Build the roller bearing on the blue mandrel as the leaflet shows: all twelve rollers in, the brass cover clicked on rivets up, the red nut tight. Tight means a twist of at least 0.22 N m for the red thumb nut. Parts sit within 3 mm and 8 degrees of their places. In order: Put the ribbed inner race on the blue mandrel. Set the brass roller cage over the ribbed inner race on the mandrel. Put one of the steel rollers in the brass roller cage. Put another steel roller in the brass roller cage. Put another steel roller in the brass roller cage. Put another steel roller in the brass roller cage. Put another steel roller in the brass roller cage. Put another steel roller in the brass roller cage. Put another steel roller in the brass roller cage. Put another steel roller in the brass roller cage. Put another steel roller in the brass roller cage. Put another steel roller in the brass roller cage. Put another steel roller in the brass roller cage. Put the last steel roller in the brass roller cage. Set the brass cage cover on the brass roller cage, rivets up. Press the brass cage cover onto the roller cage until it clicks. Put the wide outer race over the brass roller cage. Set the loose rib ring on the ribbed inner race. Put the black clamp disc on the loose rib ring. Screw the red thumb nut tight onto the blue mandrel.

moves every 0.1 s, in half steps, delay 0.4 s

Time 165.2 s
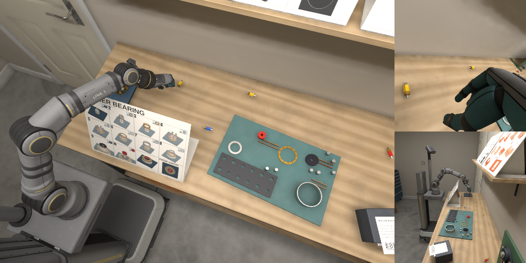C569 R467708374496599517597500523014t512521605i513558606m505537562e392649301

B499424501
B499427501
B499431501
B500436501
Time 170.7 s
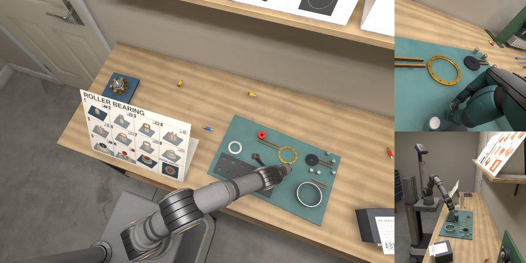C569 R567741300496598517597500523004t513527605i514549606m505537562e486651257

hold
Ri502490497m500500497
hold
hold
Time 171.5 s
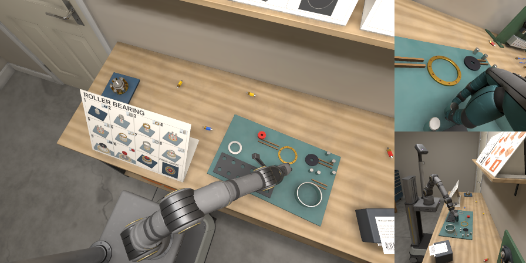C569 R567741300496598517597500523003t513527605i514549606m505537556e486651257

R469358531498548501500
R444362557498564501500
R415386586500574500500e408484548
R397412604499580498500
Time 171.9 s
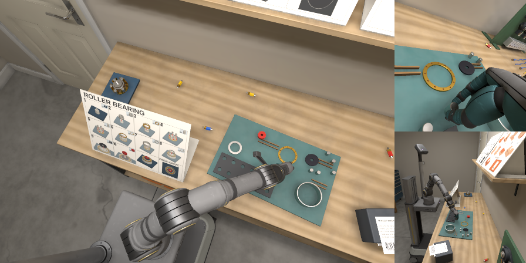C569 R567731300497598517598500518003t513527605i514549606m505537555e480648257

R384432620500580497500
R378444625499578496500
R378450625499568496500
R384458617497556497500
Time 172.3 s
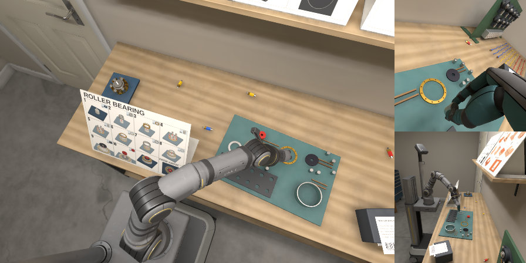C569 R557713311501598517599502485003t513527605i514549606m505537555e466645264

R403466599499538498500
R425476575
R452486548
hold
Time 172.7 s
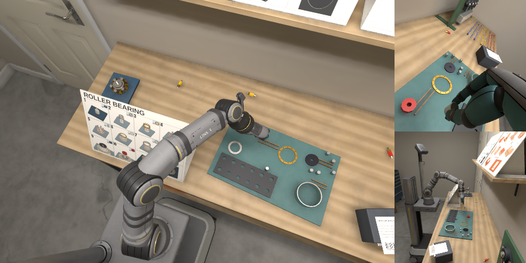C569 R540705329509598516587500450003t513527605i514549606m505537555e459649275

hold
hold
hold
hold
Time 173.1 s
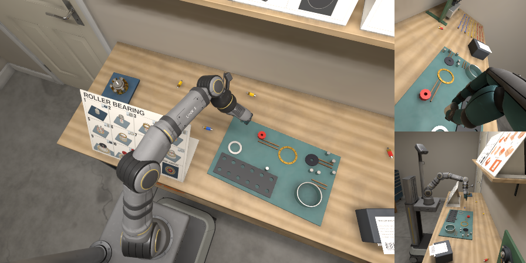C569 R531702338511598514582500442003t513527605i514549606m505537555e457653281

Rt502510497m500501499
hold
R502498499
R504498499
hold
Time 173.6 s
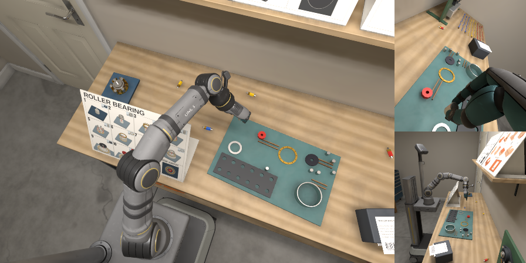C569 R530702339510598514582500442003t513527605i514549606m505537555e457653281

hold
hold
hold
B500502500
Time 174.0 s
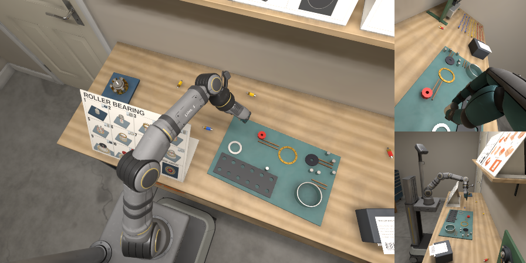C569 R531702339510598514582500443004t513528605i514549606m505538554e458653281

B500507500
B500515500
R497498500 B500524500
B500532499
B500540499
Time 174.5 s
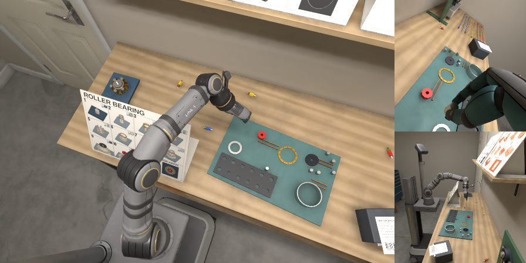C569 R530702339510598514582500443004t513528605i514549606m505538554e457653281

B500548499
B500555500
B501560499
B501565499
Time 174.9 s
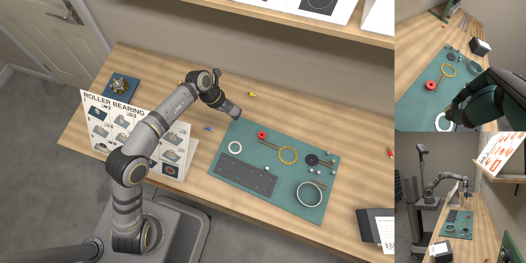C569 R519702343510598514582500442004t513528605i514549606m505538554e446653285

B501570499
B500574499
B500576499
B500577499
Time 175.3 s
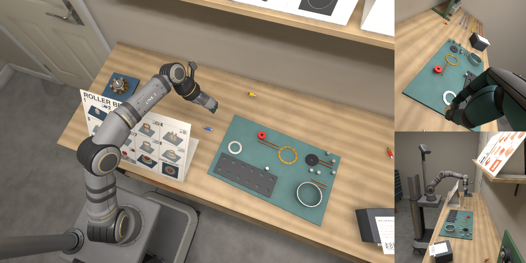C569 R498701351510598514582500442004t513528605i514549606m505538554e424653294

B501578499
B501578499
B500577499
B500574499
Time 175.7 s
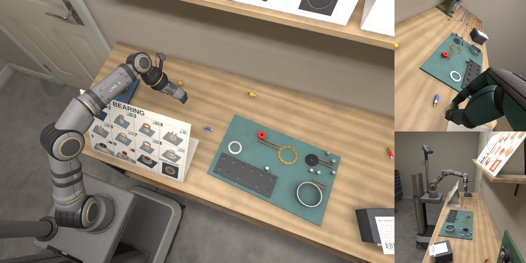C569 R470701361510598514581500442004t513528605i514549606m505538554e396653304

B500571499
B500566499
B500561499
B501555499
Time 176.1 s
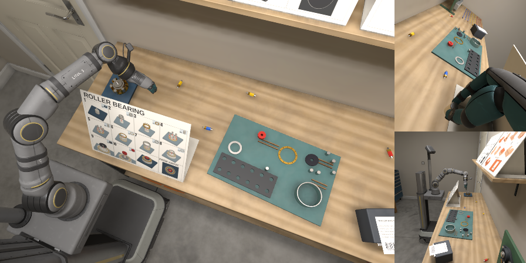C569 R441701372511598514581500442004t513528605i514549606m505538554e368653315

B501549499
B500542500
B500535500
B500527500
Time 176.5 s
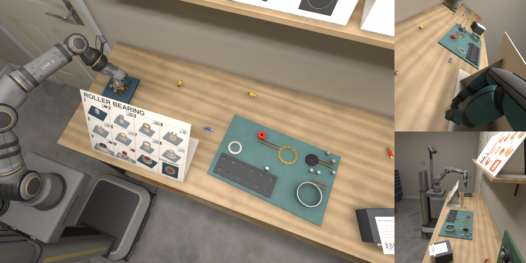C569 R418701381511598514581500442004t513528605i514549606m505538554e345653324

B500518499
B500509500
hold
hold
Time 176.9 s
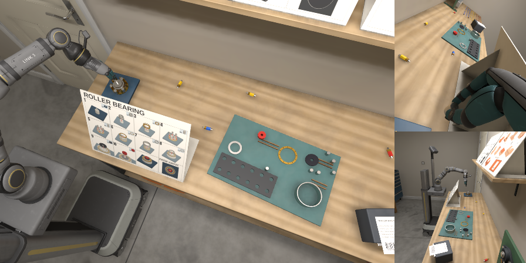C569 R405701386511598514581500441004t513528605i514549606m505538554e331653329

Rt503510497i501491497
hold
hold
hold
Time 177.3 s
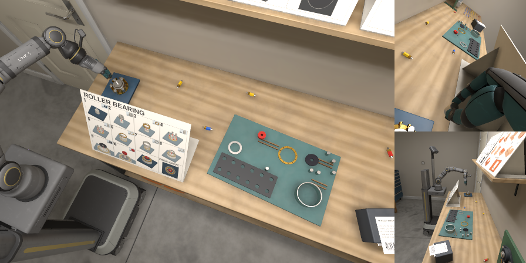C569 R403701387510598514581500441004t513528605i514549606m505538554e329653330

R507522515
R513546531
R521578553
R527596566t500509497
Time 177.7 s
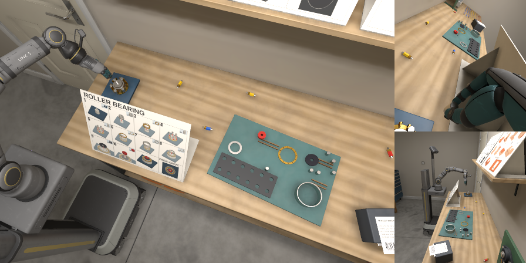C569 R403701387510598514581500441003t515528605i514549606m505538554e329653330

R525596566
R522584557
R516556537
R508532519501500502500
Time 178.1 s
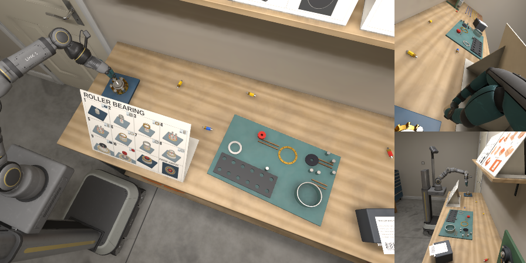C569 R405710393510598514581500441003t515528605i514549606m505538554e332659336

hold
R501502502
hold
hold
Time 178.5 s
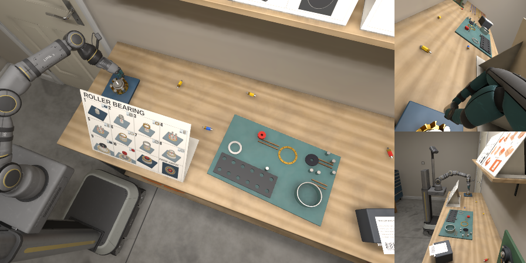C569 R408721400510599514581500441003t515528605i514549606m505538554e336669342

R497516503
R494534502
R490550503t499509497i501490497
R490552503
R491538502
R496522501
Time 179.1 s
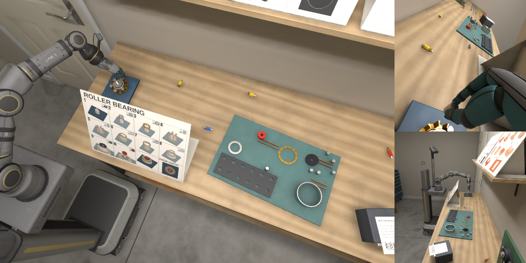C569 R408722401510599514581500441003t515528605i514549606m505538554e336670343

hold
hold
hold
hold
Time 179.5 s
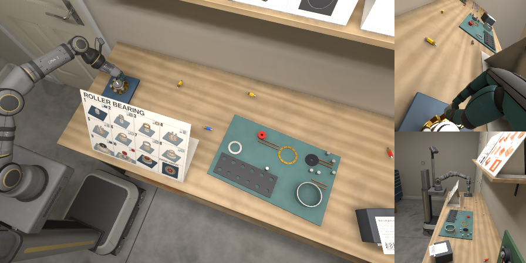C569 R407729401510598514581500441003t513528604i513549606m505538554e335671344

R503506500497500497500
R506512500496500495500
R506520500
R504522502497500497500
R503524500
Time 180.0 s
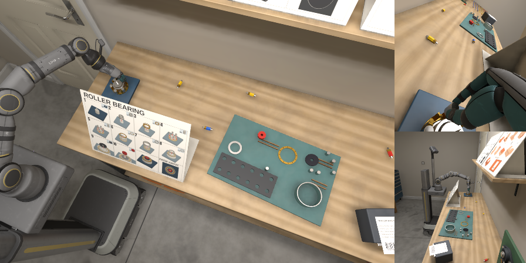C569 R406730401510599514581500441003t513528604i513549606m505538554e335671344

R501522502
R502518499
hold
hold
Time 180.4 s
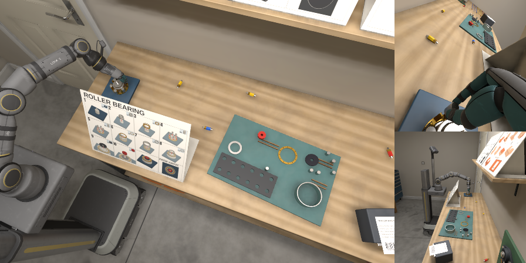C569 R407733401512599512581498441003t513528604i513549606m505538554e335673345

hold
hold
R503490500
R502476499t501508498
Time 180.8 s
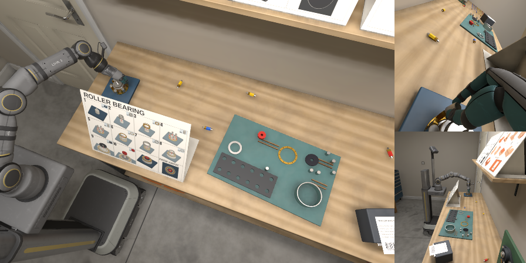C569 R407735401512598512581497441003t512528604i513549606m505538554e335674345

R503464500i501492498
R500462500t501506499i501493498m500499501
R500472500m500499502
R500482500
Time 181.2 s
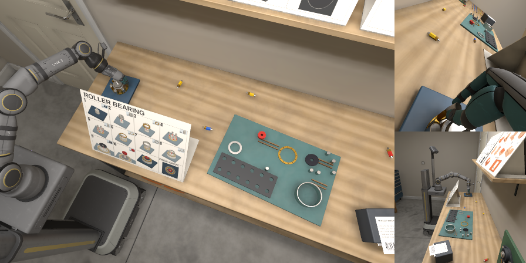C569 R407735401512599512581497441003t512528604i513549606m505538554e335674345

hold
hold
hold
hold
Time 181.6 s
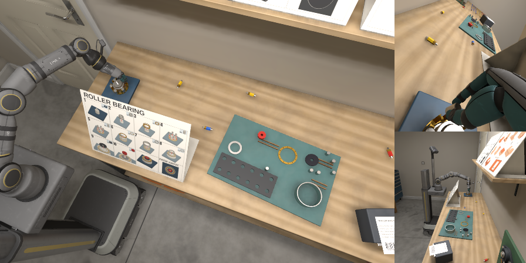C569 R407730401512599512581497441003t513527605i513549606m506537556e335672345

R503506503487500503500
R504514505478500508500
R504524505475500508500
R504528502481500508500
R503528500
